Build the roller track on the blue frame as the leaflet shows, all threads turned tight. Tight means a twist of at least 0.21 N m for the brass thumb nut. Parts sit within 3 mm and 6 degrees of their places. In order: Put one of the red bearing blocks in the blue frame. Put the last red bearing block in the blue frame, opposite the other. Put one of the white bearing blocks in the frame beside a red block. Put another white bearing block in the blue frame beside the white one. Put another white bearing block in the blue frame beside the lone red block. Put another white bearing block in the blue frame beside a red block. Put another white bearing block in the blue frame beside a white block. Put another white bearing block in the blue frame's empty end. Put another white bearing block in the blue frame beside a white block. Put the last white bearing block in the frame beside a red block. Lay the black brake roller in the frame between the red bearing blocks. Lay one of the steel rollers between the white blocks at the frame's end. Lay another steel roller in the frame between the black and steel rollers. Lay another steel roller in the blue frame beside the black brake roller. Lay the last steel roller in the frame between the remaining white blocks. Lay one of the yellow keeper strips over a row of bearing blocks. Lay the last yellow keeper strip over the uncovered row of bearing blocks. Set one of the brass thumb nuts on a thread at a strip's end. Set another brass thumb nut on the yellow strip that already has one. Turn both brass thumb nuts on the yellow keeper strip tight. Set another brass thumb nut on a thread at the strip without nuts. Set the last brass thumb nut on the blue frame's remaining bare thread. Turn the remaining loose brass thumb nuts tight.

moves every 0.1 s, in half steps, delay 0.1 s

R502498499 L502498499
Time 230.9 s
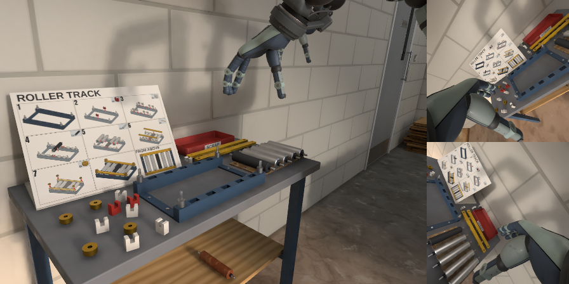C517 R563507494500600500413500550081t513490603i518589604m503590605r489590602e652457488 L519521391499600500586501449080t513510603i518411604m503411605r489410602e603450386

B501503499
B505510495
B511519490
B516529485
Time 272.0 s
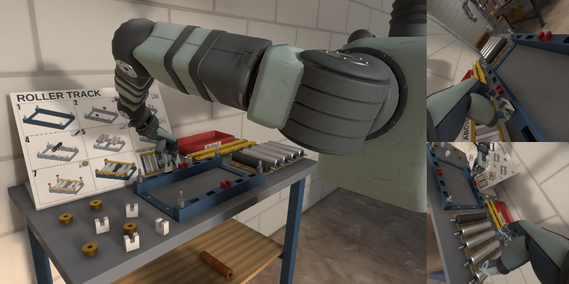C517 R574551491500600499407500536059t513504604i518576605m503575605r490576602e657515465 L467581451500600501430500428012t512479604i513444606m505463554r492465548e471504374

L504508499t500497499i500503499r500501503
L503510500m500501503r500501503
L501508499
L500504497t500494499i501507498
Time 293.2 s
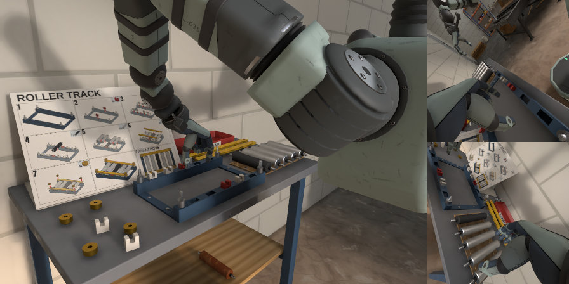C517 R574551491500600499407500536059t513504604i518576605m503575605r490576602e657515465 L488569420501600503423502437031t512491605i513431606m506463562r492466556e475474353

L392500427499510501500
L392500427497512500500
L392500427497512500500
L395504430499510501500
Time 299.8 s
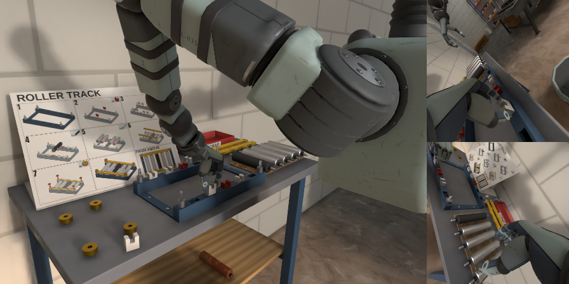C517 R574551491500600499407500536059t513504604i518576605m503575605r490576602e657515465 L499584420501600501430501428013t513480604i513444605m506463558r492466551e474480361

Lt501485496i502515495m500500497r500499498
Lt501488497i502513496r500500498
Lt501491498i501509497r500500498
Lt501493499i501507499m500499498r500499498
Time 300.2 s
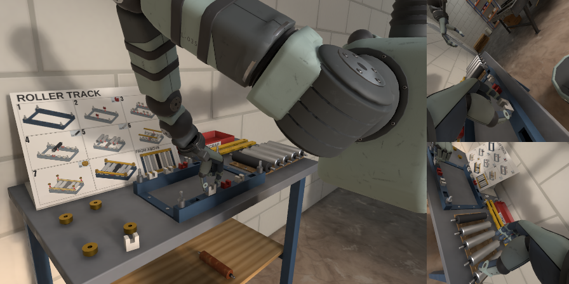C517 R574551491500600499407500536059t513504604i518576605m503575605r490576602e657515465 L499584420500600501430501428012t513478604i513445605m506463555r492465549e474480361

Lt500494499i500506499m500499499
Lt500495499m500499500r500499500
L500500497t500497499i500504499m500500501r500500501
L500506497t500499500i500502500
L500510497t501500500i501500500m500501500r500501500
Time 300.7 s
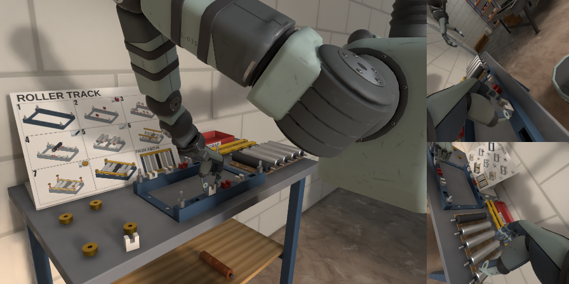C517 R574551491500600499407500536059t513504604i518576605m503575605r490576602e657515465 L499584420500600501430501428013t513479604i512444606m506463555r492464549e474481361

L500510497t500501500i500499500
Lm500500499r500500499
Lt500501500i500499500
Lt500503500i500497500
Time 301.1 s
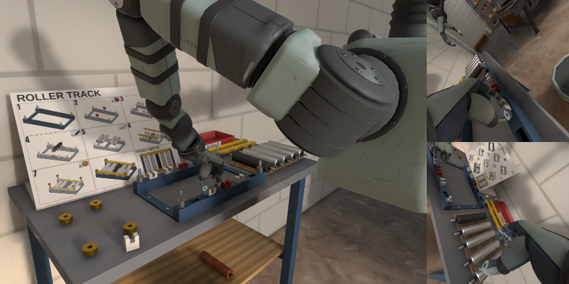C517 R574551491500600499407500536059t513504604i518576605m503575605r490576602e657515465 L499586420500600501430501428015t513480605i512443606m506463554r492465548e473482362

L500488497t500506500i500493500m500500503r500501502
L500476497t500509500i500491500m500500505r500501504
L500462497t500508500i500491500m500501506r500501505
L500454497m500500505r500501505
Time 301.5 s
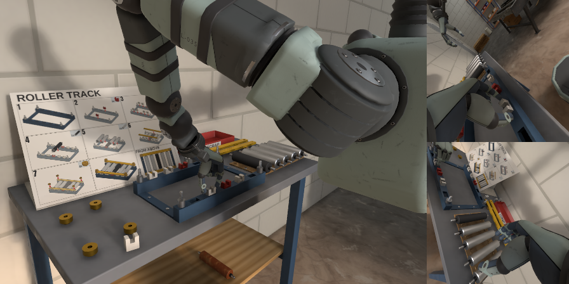C517 R574551491500600499407500536059t513504604i518576605m503575605r490576602e657515465 L499583420500600501430501428025t513487605i512435606m506463558r492466551e475479360

L497454494
L490456487500502500500m499500502r500500502
L473456468500506500500r500500501
L454460444500508500500
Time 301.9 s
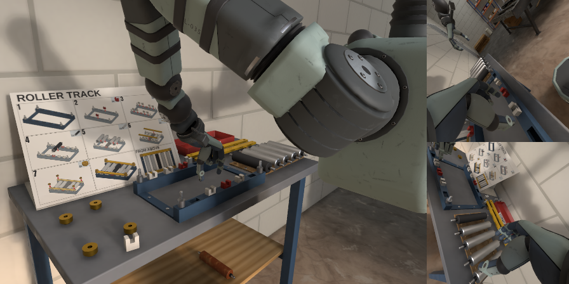C517 R574551491500600499407500536059t513504604i518576605m503575605r490576602e657515465 L498573419500600501429501429030t513490605i512431606m505463562r492466555e477472353

L436474423499512499500
L423490410499514499500i500500499
L419498406500514500500
L421500406499514501500
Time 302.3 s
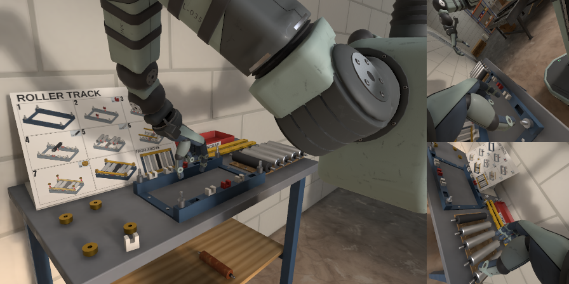C517 R574551491500600499407500536059t513504604i518576605m503575605r490576602e657515465 L484569402500600501424501435030t513491605i513431605m505464562r492466555e475470338

L420500407499514501500e495506453
L421506409497514500500e493510465
L431526419497514500500
L446548435499510501500
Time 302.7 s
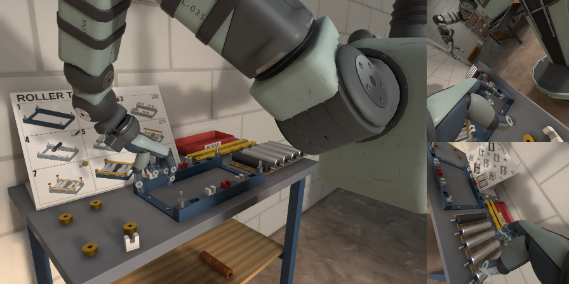C517 R574551491500600499407500536059t513504604i518576605m503575605r490576602e657515465 L467570383500600500417500444030t513491605i513431605m505464562r492466555e474472331

L467566459500506500500
L483572480500504500500
L494560492
L500538497
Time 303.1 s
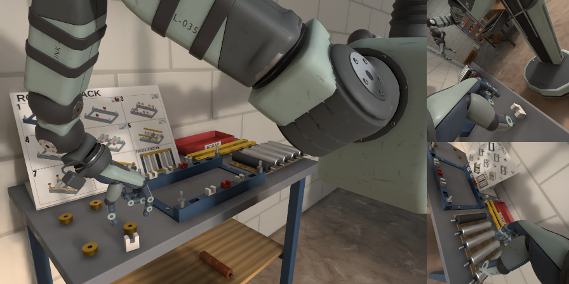C517 R573551491500600499407500536059t513504604i518576605m503575605r490576602e657515465 L461584376501600500415500448030t513491605i513431605m505464562r492466555e468481334

L504516499
hold
hold
hold
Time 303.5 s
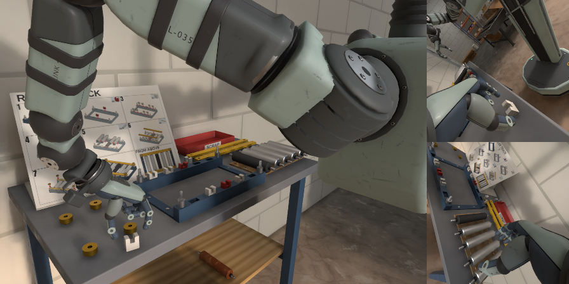C517 R574551491500600499407500536059t513504604i518576605m503575605r490576602e657515465 L461587376500600500415500447030t513491605i513431605m505464562r492466555e467482335

hold
L500508500t500496500i500504500
L500516500t500493500i500507500
L500520497t500490500i500510500
L500520497
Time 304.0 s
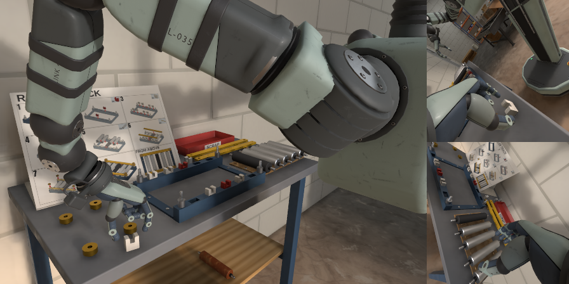C517 R574551491500600499407500536059t513504604i518576605m503575605r490576602e657515465 L461589376500600500415500448026t513488605i513434605m505464562r492466555e467483335

Lt500496499
L501504499t500501500i500500501
Lt500498500i500503500
Lt500497500i500504500
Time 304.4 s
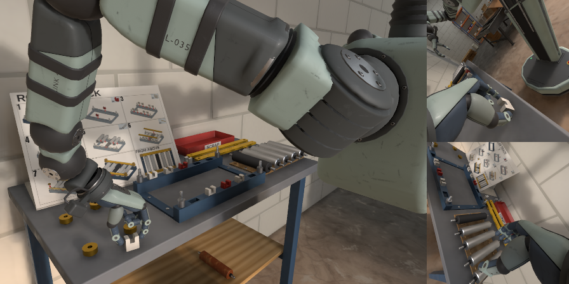C517 R574551491500600499407500536059t513504604i518576605m503575605r490576602e657515465 L461592376500600500415500447017t513482604i513440606m505464562r492466555e466485336

L501498499500502500500t500498500i500502500
Lt501494499i501508499
Lt501487497i502514496m501500498r500500498
L500498497t501483495i502518494m501500497
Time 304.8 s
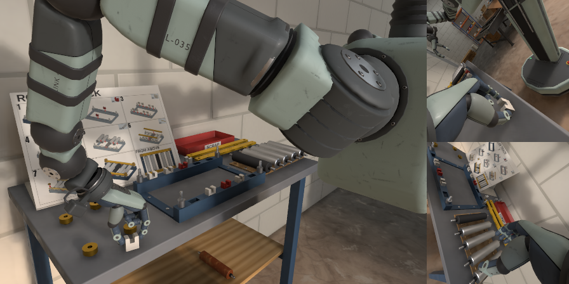C517 R574551491500600499407500536059t513504604i518576605m503575605r490576602e657515465 L461592376500600500414500448012t513479604i513444606m505464562r492466555e466485336

L500488497i502515495r500500497
L501472499m500500497
L501444499t501486496i502513496m500500497r500500498
L503420500t501487497r500500498
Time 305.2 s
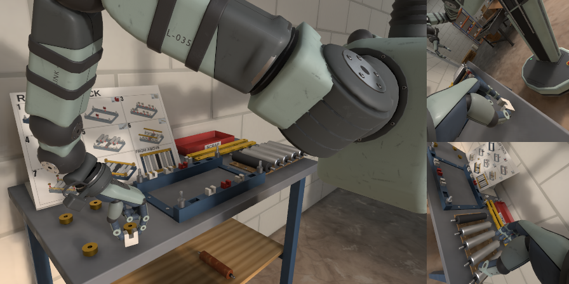C517 R573551491500600499407500536059t513504604i518576605m503575605r490576602e657515465 L461586376500600500414500448011t513478604i513445605m506464558r492466552e468481335

L511404511499498501500t501488497i501512497m500500497r500500498
L526406525500494500500t501489497i502511497r500500498e538448473
L546430550500488500500t501490498i502510498m500500498r500500498e527464481
L563460573500484500500t501492498i502508498m500499498r500499498
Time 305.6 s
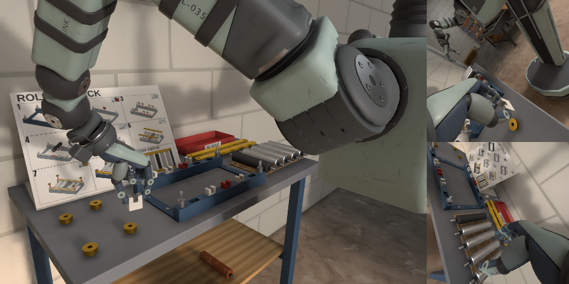C517 R574551491500600499407500536059t513504604i518576605m503575605r490576602e657515465 L466568382499600500417500444011t513478604i513445605m506464555r492466549e475470330

L574482590500482500500t501493498i501507498
L580496595501482499500t500494499i500506498
L579508591501482499500t500495499i500505499m500500501r500499500
L571520581501484499500t501491498i501508498
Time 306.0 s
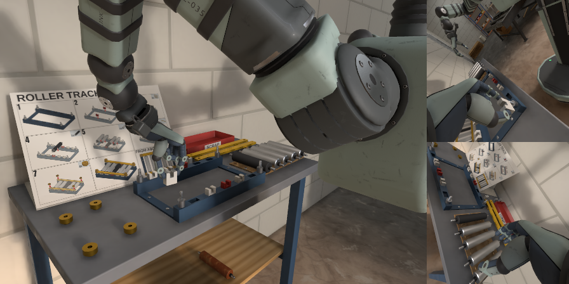C517 R574551491500600499407500536059t513504604i518576605m503575605r490576602e657515465 L482566401500600500425500434013t513479604i513444605m506463553r492465548e476469338

L550534558501488499500t501488497i501511497
L530546532503492500500i501510497m500500499r499499499
L511550511t501490498
L504544501m500499499
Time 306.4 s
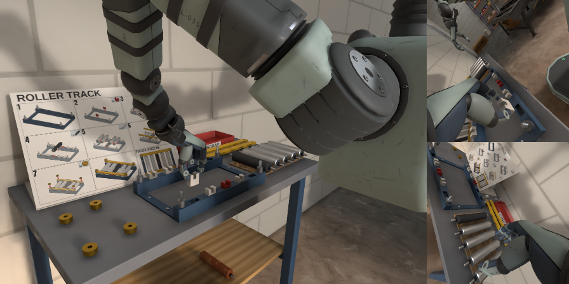C517 R574551491500600499407500536059t513504604i518576605m503575605r490576602e657515465 L489575410500600500429500429012t513478604i512445605m506463553r491464547e474474348

L500538497500500500500
L500530497
L500518497t501491498i502509498
hold
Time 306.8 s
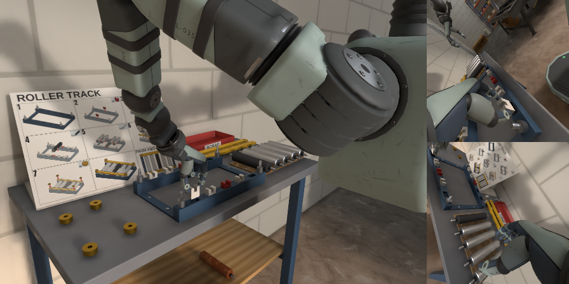C517 R574551491500600499407500536059t513504604i518576605m503575605r490576602e657515465 L489581410500600500429500429012t513479604i513445605m506462553r491464547e472478351

Li501508498
hold
Lt501492498
Li501507498
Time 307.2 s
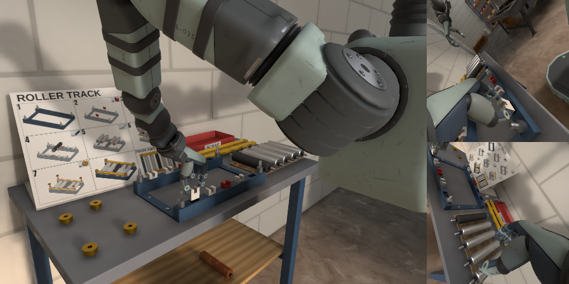C517 R574551491500600499407500536059t513504604i518576605m503575605r490576602e657515465 L489581410500600500429500429012t513479604i512445605m506462553r491464547e472478351

Lt500493499
hold
Lt500491498i501509498
Lt500489498
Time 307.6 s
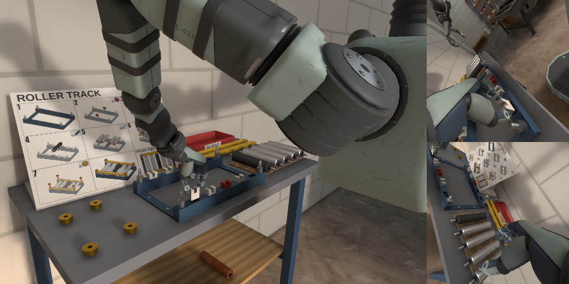C517 R574551491500600499407500536059t513504604i518576605m503575605r490576602e657515465 L489581410500600500429500429013t513479605i513445605m506462553r491464547e472478351

L500500497t500490498
L500504497t501492498i502508498
L501510499501502501500t501494499i501507499
L501512499t501496499i501505499m500501501r501501501
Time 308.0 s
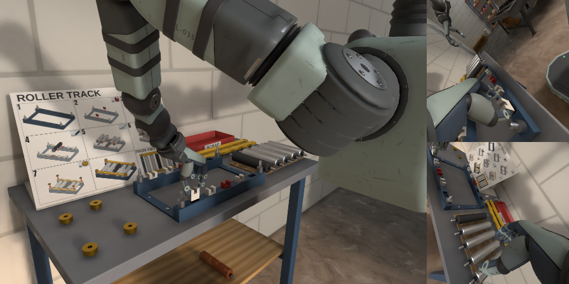C517 R574551491500600499407500536059t513504604i518576605m503575605r490576602e657515465 L489582410500600500429500429012t512478604i513444605m506462553r491464547e472478351

L501510499t500497499i500504499m500501503r501501502
L500506497i500503499r500501503
Lt500497499m500501504r500501503
Lt501495499i501505499r500501503
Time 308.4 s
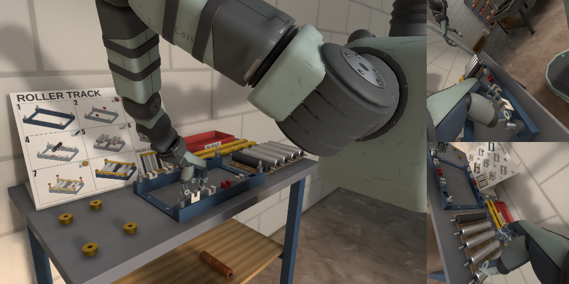C517 R574551491500600499407500536059t513504604i518576605m503575605r490576602e657515465 L489584410499600501429500430013t512479604i512444605m506463556r491465550e471480352

Lt501491498i502509498m500500501r500500501
Lt501488497i502512497m500499498r500499498
Lm500500497r500500498
Lr500500498
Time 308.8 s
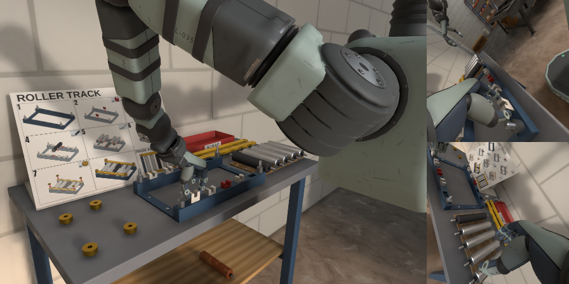C517 R574551491500600499407500536059t513504604i518576605m503575605r490576602e657515465 L489584410499600501429500430012t513478604i513444605m506463556r492465550e471480352

Lt501490498m500500498r500499498
Li501510497r500499498
Rt500498500i499502500m500496499r500499500
Rt500494500i498506500m500481492r500486497 Lm500499499
Rt500489499i496511499m501465474r501468485
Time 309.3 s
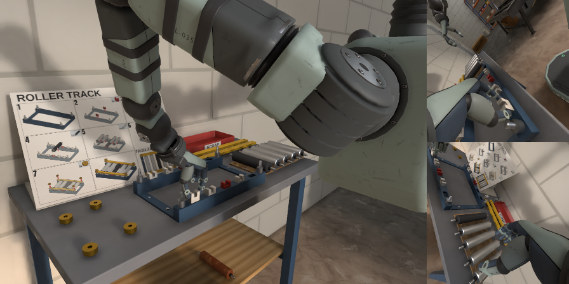C517 R574551491500600499407500536060t513503604i517577605m503573605r490575602e657515465 L489584410499600501429500430012t513478604i513445605m506463554r492464547e471480352

Rt500488499i496511499m502467462r502461465
Rt500491499r502472457
hold
Rm500498494
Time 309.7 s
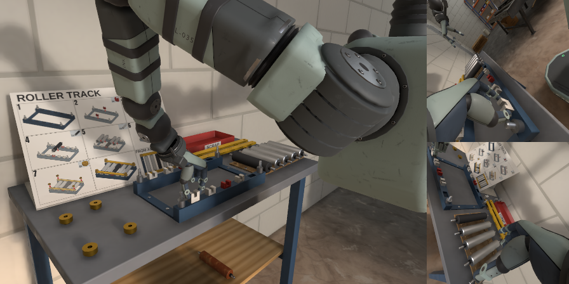C517 R574551491500600499407500536060t512490603i513588604m505537568r491534564e657515465 L489584410499600501429500430012t513478604i513445605m506462553r492464547e471480352

Rm500500496r500500496
R497498497t500501501i499498501m500500497 Lt500492498i501507498
R487500496t500505501i500495501 L501504499t500497500i500503500
R473504496501502501500t500508501i500492500 L501510499t500501500i500499500
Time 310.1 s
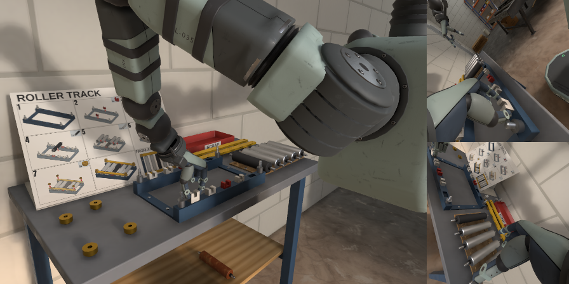C517 R573551491500600499407500536060t512490603i513587605m505537563r492534556e657515465 L489584410499600501429500430012t513478604i513445605m506462553r492464547e471480352

R445510496501504499500t500511501i500490500 L500510497
R417512497501508499500t500510501i500490500e439424533 Lt500501500i500499500
R391516494500510500500i500495500 Lt500501500i500499500
R375520493501510501500t500506499i500495500 Lt500503500i500497500
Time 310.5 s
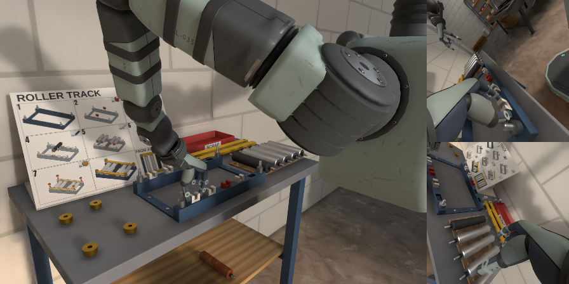C517 R560554491501600500408501539041t513502606i513574605m505537563r492534556e645500471 L490586410499600501429500430014t513480605i512443605m506462553r492464547e471481353

R370520496501510501500i500499500 L501490499t500508500i500493500m500501503r500501502
R370520496501512501500t500507500i500489500m500500499r500500499 L503478500t500513500i500491500m500501506r500501504
R370520493501512501500t500498500i500499500m500500499r500500499 L503464500t500513499m500501506r500502505
R370520493501512501500t500500499i500499500m499500500r500501500 L501456496t500512499i500496500m499500505r500501505
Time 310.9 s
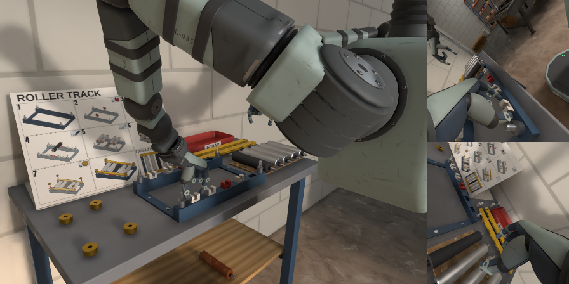C517 R536558490501600500411501545034t513507605i513570605m505537562r492534556e624489476 L490584411499600501429500430021t513484605i512437606m506463556r492465549e472479353

R368520494501510501500i500501500m500500501r500500501e357502497 L500452494501498499500t500505500m499500504r500501504
R370518496501510501500t501514499i501486498m500500499r500500499 L494452492501494499500t500502500r500500503
R370520496501512501500t500501500i500501500m501500500r500499500 L480446478500482500500t500497501
R373522495503512503500t500501500 L463440461500468500500t500495500e513470418
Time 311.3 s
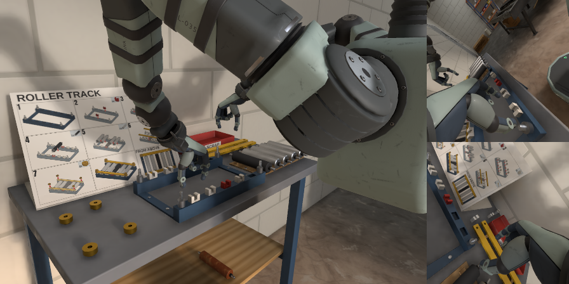C517 R509563489501600500414501552030t513509604i513566605m505537562r492534555e594488475 L489574410500600501430501429033t512494604i512433605m505463562r492466555e474473347

R385534494503510503500m500500501r500500501 L444444440500452500500e515476394
R404544495501508501500i500503500 L431452424500440500500e522482384
R439548496 L426456419499432499500t500499500e531486385
R475546500 L427460423499434499500e540488402
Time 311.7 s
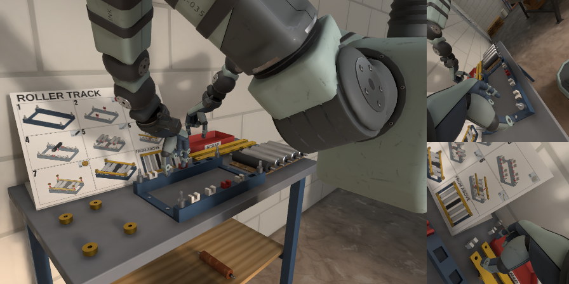C517 R484570488501600500418501558030t513510604i513569605m505536562r492534556e568495467 L478563399500600501457501410028t513489604i512433605m505463562r492466555e478467326

R496540504501502501500 L441468437497446500500e549468459
R501532504 L456474451499456501500e561438532
R503528503 L460476458499462501500e559434566
R503528503 L457476458499462501500e549450562
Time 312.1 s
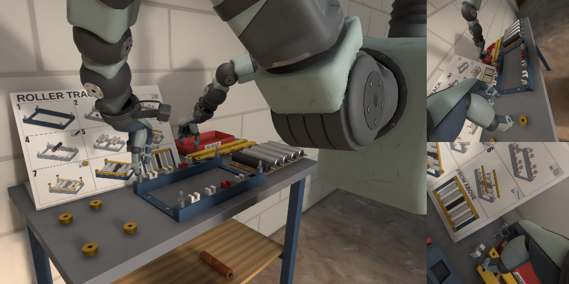C517 R480580488501600501419500559030t513510604i513569605m505537563r492534556e563502466 L463556383500600501500501400028t513489604i512433605m505463562r492466555e492457319

R503530500 L453476451500460500500e539466549
R503526497 L454476450500460500500e531476539
R503514497 L466480461500468500500e521486527
L480486478500480500500e510494515
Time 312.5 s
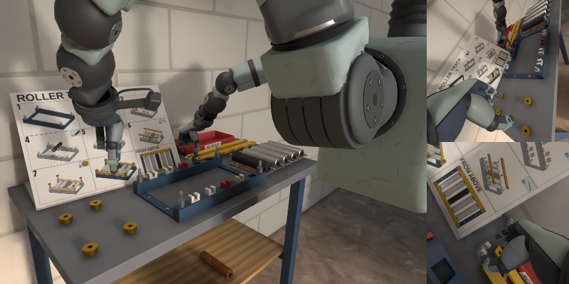C517 R480586488501600501419500559030t513510604i513569605m505537563r492534556e562506466 L454551374500600501528501404028t513489604i512433605m505463562r492466555e500451327

L493494490e502498510
Le497500506
hold
hold
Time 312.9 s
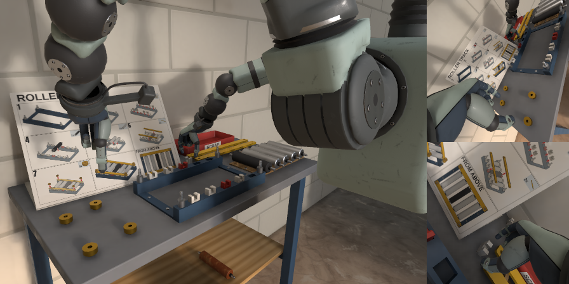C517 R480586488500600501419500559030t513510604i513569605m505537563r492534556e562506466 L452550372500600501533501406028t513489604i512433605m505463562r492466555e500451328

hold
hold
L504498501
R504498501 L506498503
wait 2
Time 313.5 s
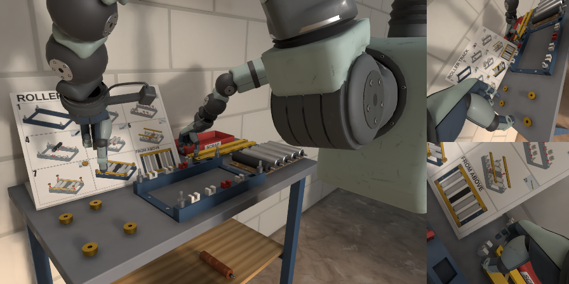C517 R480586488500600501419500559030t513510604i513569605m505537563r492534556e562506466 L452550372500600501533501406028t513489604i512433605m505463562r492466555e500451328

hold
R503508497499500501500t500503500i500498500
R500516494499498501500t500507500i500494500
R501520496t500510500i500491500
R501518499t500511500i500489500
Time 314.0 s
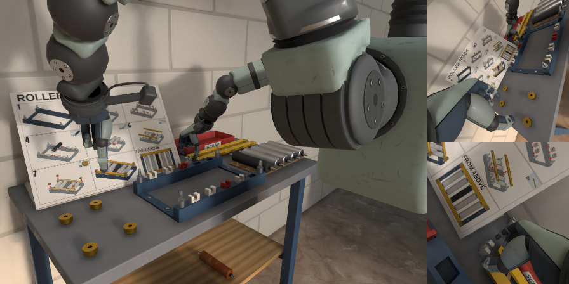C517 R480587488500600500419500558027t513512604i513567605m505537563r492534556e562507466 L452550372500600501533501406028t513489604i512433605m505463562r492466555e501451328

R503512497t500503500i500497500m500500499
Rt501508498i501492498m500500498r500500498
R503498500t500499500i500498500m500501500r500500499
R503498500t500500501i500499500m500500501
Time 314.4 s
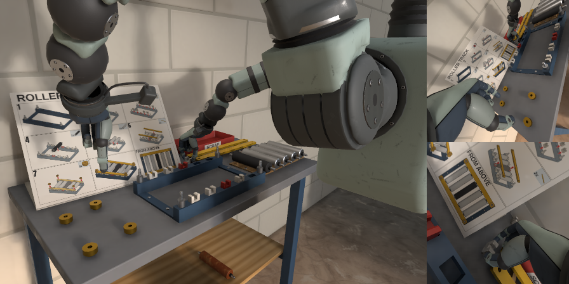C517 R480590487500600500419500558013t513522604i513558605m505537561r492534555e562508466 L452550372500600501533501406028t513489604i512433605m505463562r492466555e501451328

Rt500504499i500495499m500500501
Rt501513497i502487496m500500497r500500498
Rt501517495i502483495m500500497
R503496500r500500497
